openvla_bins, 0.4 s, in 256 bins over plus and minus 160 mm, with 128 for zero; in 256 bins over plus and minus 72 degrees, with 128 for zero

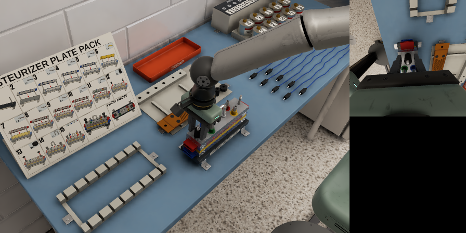R 66 43 966, -4 68 74, -70 -54 46, 34. Base. Camera 1724, 4 -68 -73

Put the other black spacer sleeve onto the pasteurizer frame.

130 115 117 128 128 128 78 128 128 128
